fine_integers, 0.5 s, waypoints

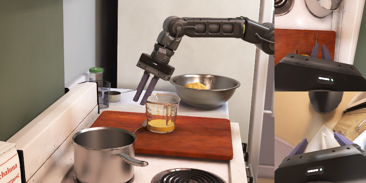R 433 -197 1068, 0 0 -100, 0 100 0, 110. L 367 807 1076, 20 36 -91, 84 41 35, 15. Camera -717 1765 1481, 73 -64 -25, -65 -76 2
43326,-19700,106794,8,-31398,3,11000,36707,80742,107646,-15683,-26292,-6644,1500

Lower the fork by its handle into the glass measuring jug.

43310,-19735,106792,5,-31412,-3,11000,35953,81949,101049,-15945,-28691,-6139,1500
